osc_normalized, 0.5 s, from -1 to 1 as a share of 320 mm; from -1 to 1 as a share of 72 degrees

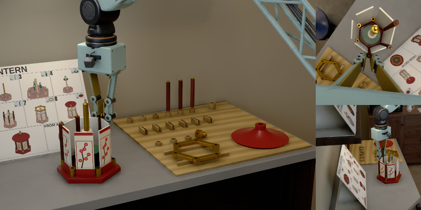R 829 353 129, 0 0 -100, 83 56 0, 14. Camera -580 852 675, 86 -41 -31, -44 -90 0

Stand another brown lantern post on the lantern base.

[0.000, 0.000, 0.000, 0.000, 0.000, 0.000, 0.61]
